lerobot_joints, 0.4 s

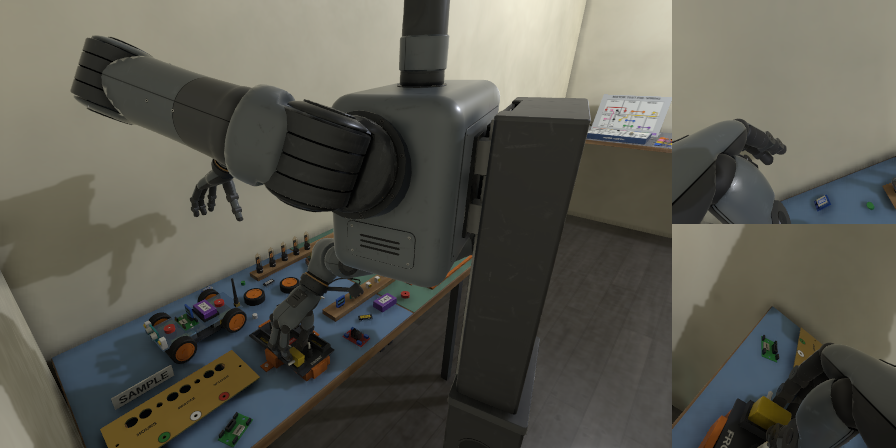R joints -18 18 -56 122 12 -55 -24, 275 79 57, 6 13 -99, 30 94 14, 13, tips 16 31 123, 25 60 125, 6 61 125, -14 43 56. L joints 104 32 -101 84 -108 58 -97, 587 -61 267, 0 0 -100, -100 0 0, 96, tips 17 13 122, 29 -106 123, 6 -107 125, -18 -107 121. Torso joints 786. Base. Camera -131 533 632, 48 -77 -42, -86 -51 -4
{"right_j1.pos": -17.6, "right_j2.pos": 18.2, "right_j3.pos": -56.1, "right_j4.pos": 122.4, "right_j5.pos": 12.4, "right_j6.pos": -55.1, "right_j7.pos": -24.4, "right_grip.pos": 13, "right_thumb_x.pos": 16.4, "right_thumb_y.pos": 31.3, "right_thumb_z.pos": 123.0, "right_index_x.pos": 24.7, "right_index_y.pos": 60.2, "right_index_z.pos": 124.8, "right_middle_x.pos": 5.6, "right_middle_y.pos": 60.8, "right_middle_z.pos": 124.5, "right_ring_x.pos": -13.6, "right_ring_y.pos": 42.8, "right_ring_z.pos": 56.2, "left_j1.pos": 104.0, "left_j2.pos": 32.4, "left_j3.pos": -100.7, "left_j4.pos": 83.6, "left_j5.pos": -108.2, "left_j6.pos": 58.4, "left_j7.pos": -97.0, "left_grip.pos": 100, "left_thumb_x.pos": 16.9, "left_thumb_y.pos": 12.6, "left_thumb_z.pos": 122.0, "left_index_x.pos": 29.1, "left_index_y.pos": -106.0, "left_index_z.pos": 123.5, "left_middle_x.pos": 5.6, "left_middle_y.pos": -106.9, "left_middle_z.pos": 124.6, "left_ring_x.pos": -18.0, "left_ring_y.pos": -107.0, "left_ring_z.pos": 121.0, "t1.pos": 786.4, "forward.pos": 0.0, "left.pos": 0.0, "turn_left.pos": 0.0}

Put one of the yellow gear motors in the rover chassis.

{"right_j1.pos": -14.4, "right_j2.pos": 14.0, "right_j3.pos": -57.2, "right_j4.pos": 119.0, "right_j5.pos": 9.2, "right_j6.pos": -63.5, "right_j7.pos": -20.8, "right_grip.pos": 0, "right_thumb_x.pos": 20.5, "right_thumb_y.pos": 54.3, "right_thumb_z.pos": 115.0, "right_index_x.pos": 23.6, "right_index_y.pos": 47.8, "right_index_z.pos": 119.6, "right_middle_x.pos": 5.6, "right_middle_y.pos": 48.4, "right_middle_z.pos": 118.5, "right_ring_x.pos": -13.4, "right_ring_y.pos": 42.6, "right_ring_z.pos": 56.3, "left_j1.pos": 103.9, "left_j2.pos": 32.5, "left_j3.pos": -100.7, "left_j4.pos": 83.5, "left_j5.pos": -108.2, "left_j6.pos": 58.3, "left_j7.pos": -97.1, "left_grip.pos": 100, "left_thumb_x.pos": 16.8, "left_thumb_y.pos": 12.6, "left_thumb_z.pos": 122.0, "left_index_x.pos": 29.1, "left_index_y.pos": -106.0, "left_index_z.pos": 123.5, "left_middle_x.pos": 5.6, "left_middle_y.pos": -106.9, "left_middle_z.pos": 124.6, "left_ring_x.pos": -18.0, "left_ring_y.pos": -107.0, "left_ring_z.pos": 121.0, "t1.pos": 786.3, "forward.pos": 0.0, "left.pos": 0.0, "turn_left.pos": 0.0}
